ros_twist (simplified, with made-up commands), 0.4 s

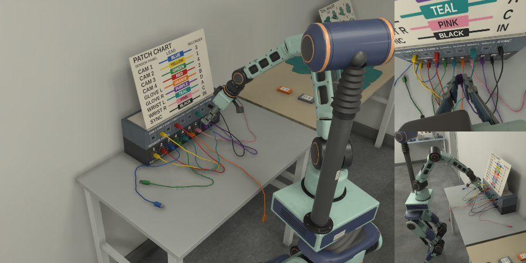R 609 89 167, 45 25 -86, 47 -88 -1, 16. Base. Camera -663 936 1149, 70 -44 -57, -53 -85 0

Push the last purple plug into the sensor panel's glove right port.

twist: {linear: {x: 0.145, y: 0.047, z: -0.040}, angular: {x: 0.03, y: -0.01, z: -0.42}}
gripper: {position: 0.000}
cmd_vel: {linear: {x: 0.000, y: 0.000}, angular: {z: 0.000}}
